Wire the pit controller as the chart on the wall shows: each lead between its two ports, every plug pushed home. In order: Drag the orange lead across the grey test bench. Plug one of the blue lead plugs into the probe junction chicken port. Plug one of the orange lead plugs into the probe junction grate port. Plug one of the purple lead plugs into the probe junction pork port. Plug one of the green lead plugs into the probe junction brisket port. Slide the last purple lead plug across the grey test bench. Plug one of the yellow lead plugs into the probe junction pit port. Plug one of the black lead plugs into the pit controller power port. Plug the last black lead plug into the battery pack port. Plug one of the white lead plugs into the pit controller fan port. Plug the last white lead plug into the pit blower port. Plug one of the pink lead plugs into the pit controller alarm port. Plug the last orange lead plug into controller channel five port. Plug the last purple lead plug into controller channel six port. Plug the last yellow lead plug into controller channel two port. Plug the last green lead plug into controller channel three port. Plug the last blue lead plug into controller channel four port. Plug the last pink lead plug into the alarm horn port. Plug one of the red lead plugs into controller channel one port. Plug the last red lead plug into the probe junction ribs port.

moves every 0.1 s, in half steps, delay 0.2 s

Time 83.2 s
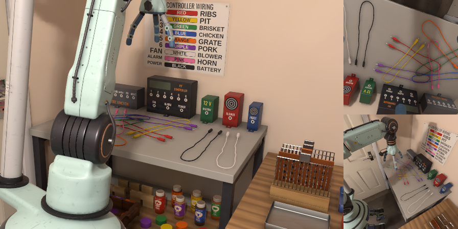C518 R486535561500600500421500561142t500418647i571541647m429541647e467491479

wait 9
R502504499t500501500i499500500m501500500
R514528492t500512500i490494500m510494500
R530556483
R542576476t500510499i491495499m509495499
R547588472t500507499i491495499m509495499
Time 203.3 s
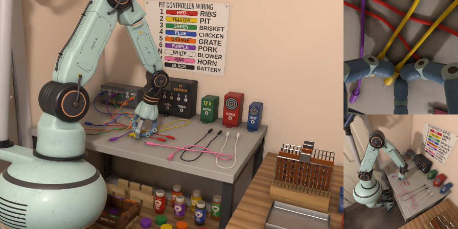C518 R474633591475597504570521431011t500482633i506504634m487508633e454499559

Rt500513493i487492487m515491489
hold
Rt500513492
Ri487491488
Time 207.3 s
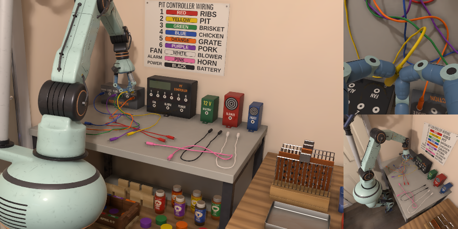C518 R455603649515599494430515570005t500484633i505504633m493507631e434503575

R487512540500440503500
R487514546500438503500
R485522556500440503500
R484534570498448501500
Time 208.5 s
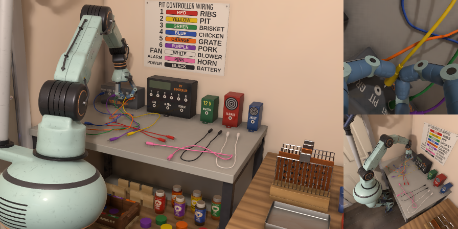C518 R448617677512599503401512494006t500484633i505504633m493507631e433522595

R501498502498500501500
R504496505496500501500
R507494508494500500500
R505496509496500498500
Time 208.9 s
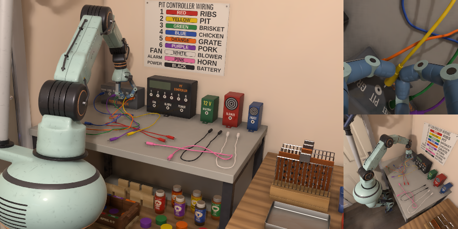C518 R449617677512599502401512494006t500484633i505504633m493507631e433523596

R504498510
R504500510
R504502507
hold
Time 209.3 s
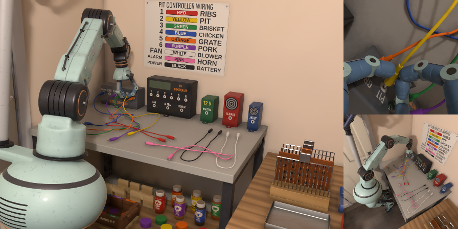C518 R450616679513599500401512494005t500484633i505504633m493507631e434526598

R501498502
hold
hold
R500502503
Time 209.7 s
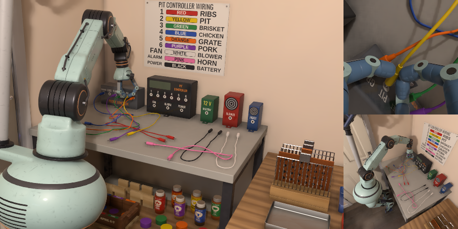C518 R450616680513599500401512494005t500484633i505504633m493507631e434527598

R501502504
hold
hold
hold
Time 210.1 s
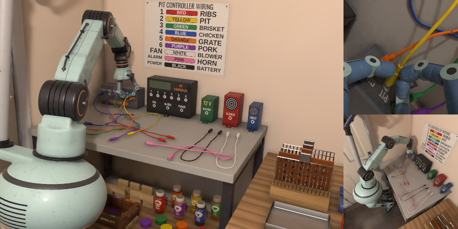C518 R450617680513599500401513494005t500484633i505504633m493507631e434527599

hold
R498502504503502500500
R498502504507504499500
R493504504519506497500
R488506505529510496500
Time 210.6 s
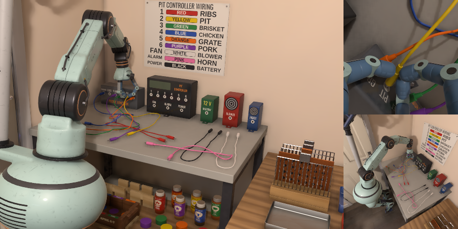C518 R450617680512599501401513495005t500484633i505504633m493507631e434527598

R482506507537512494500
R481506511542514493500
R479504513540512494500
R481504514536510495500
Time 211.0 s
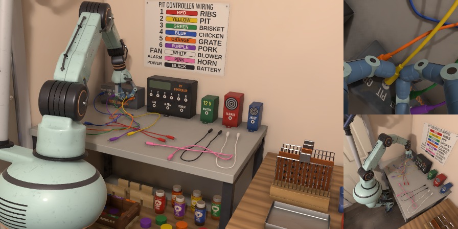C518 R448618680516597519401516504005t500484633i505504633m493507631e432518592

R488504516523508496500
R493502519514504498500
R497500518
R501498520504498499500t500515490i487490488m511492490
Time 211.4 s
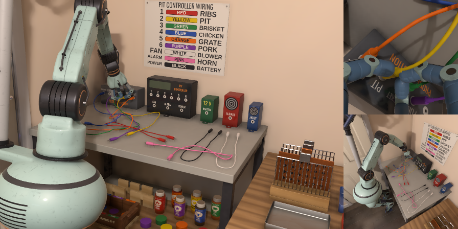C518 R445619682523589540403517518006t500483634i504505632m492506631e430513587

R505498524
R508498527
R507498526
R507496523
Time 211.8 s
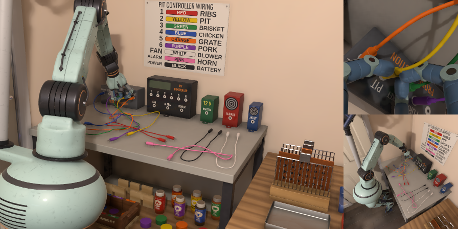C518 R446619684524588542403517519006t500483634i504505632m493506631e430513588

hold
hold
hold
R500498516t500513491i487491490m508493492
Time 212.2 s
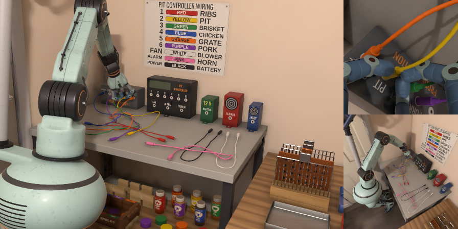C518 R446619685524588542403517519007t500483634i506505632m494506631e430514589

R499498508t500506495i497496496m500497497
R498498504t500499497i508503500m491502501
R496498498t500496498i512505501m488504502
R493500492t500496499i514506501
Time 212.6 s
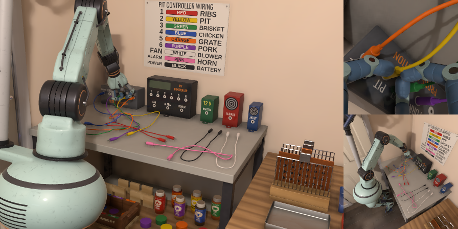C518 R447619685524587542403517519007t500483634i506505632m493506630e430514588

R495500491
R498500494
Ri501500500
hold
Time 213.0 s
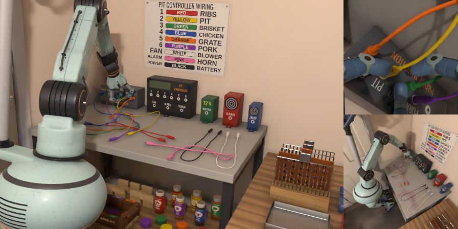C518 R446619683523587543403517518027t500479633i519511632m482510633e430513587

Ri499499501
R502496496
R510476484i499500500
R522456468
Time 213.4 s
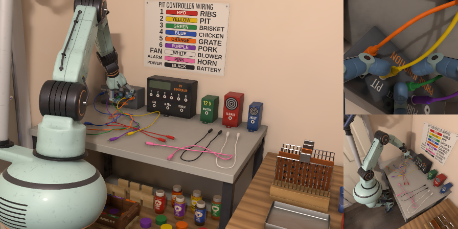C518 R445619683523587543403517518027t500478633i520511633m482510633e430512587

R546452452
R568460441
R579472439496502501500
R585480437493504501500
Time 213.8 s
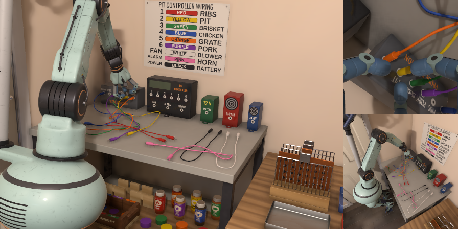C518 R453610675523587543403517518027t500478633i519511632m482510633e432506580

R587488438491510502500
R588492440487514503500
R588496442483514504500
R589498444480516504500
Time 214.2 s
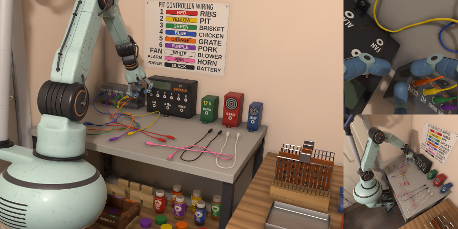C518 R472607661524590538404516522027t500478633i519511632m482510633e437500570

R591502443481516506500
R591506443481516506500
R591508443481516506500
R590512445482516507500
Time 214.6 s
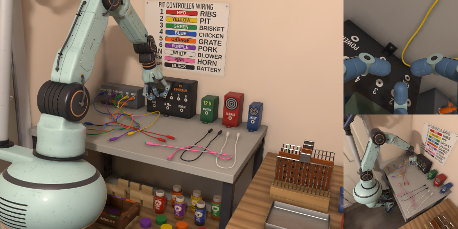C518 R491607648523595523406515531027t500478633i519511632m482510633e443501568

R590514445482518507500
R590516445482516507500
R589520447482512507500
R589524447485510507500
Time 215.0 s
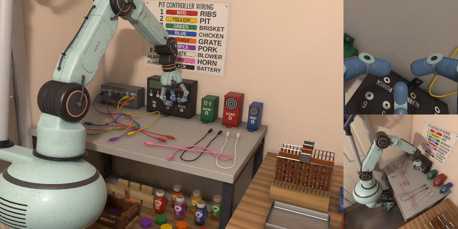C518 R511609635519598507410514540027t500478633i519511632m482510633e453505570

R589528447487506506500
R586532447490502504500
R583542449
R576550453497500500500
